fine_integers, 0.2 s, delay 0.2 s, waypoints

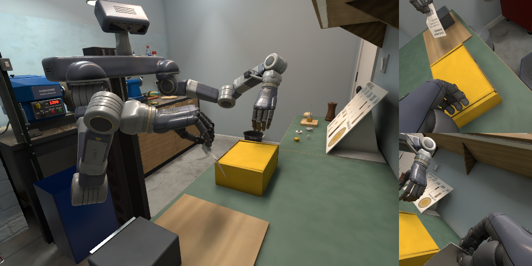R 518 -196 209, 36 48 -80, 62 52 59, 0, tips 15 41 123, 22 52 125, 4 53 124, -13 49 121, -28 49 109. L 553 180 152, -9 18 -98, 0 98 18, 56, tips 15 -11 124, 21 -82 125, 4 -82 125, -13 -82 122, -28 -85 109. Base. Camera 764 -605 388, -51 80 -32, 85 52 -6
51801,-19587,20911,11503,26049,9199,0,1514,4127,12320,2150,5177,12545,447,5274,12411,-1267,4923,12069,-2768,4932,10936,55268,17957,15236,94,-30421,-2703,5555,1492,-1129,12440,2075,-8214,12510,391,-8155,12540,-1264,-8224,12166,-2757,-8485,10891,0,0,0

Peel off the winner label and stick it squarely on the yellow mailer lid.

52620,-14588,20669,9553,26943,9966,0,1610,5013,12002,2025,4352,12195,462,4886,12194,-1267,4920,12065,-2775,4972,10936,55269,18008,15290,95,-30422,-2693,5584,1489,-1129,12443,2065,-8147,12514,394,-8157,12541,-1258,-8181,12159,-2799,-8483,10935,13,15,-1
